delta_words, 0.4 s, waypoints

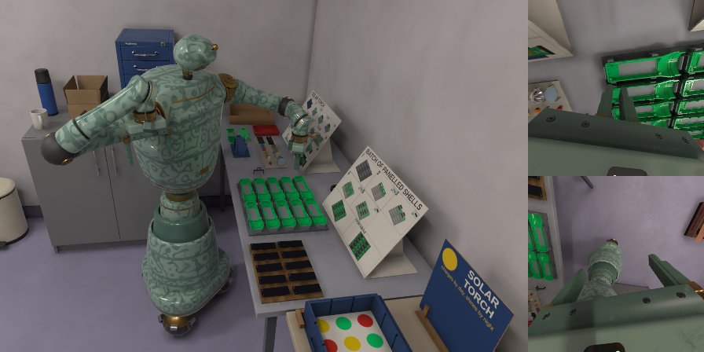R -325 578 1068, 2 100 0, -84 1 -55, 110. L 186 798 1452, 0 100 0, -17 0 -99, 13. Base. Camera 895, 3 51 86, 100 -6 0

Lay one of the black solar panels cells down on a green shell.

R right 0 L right 3 away 4 ccw 1 B500500500
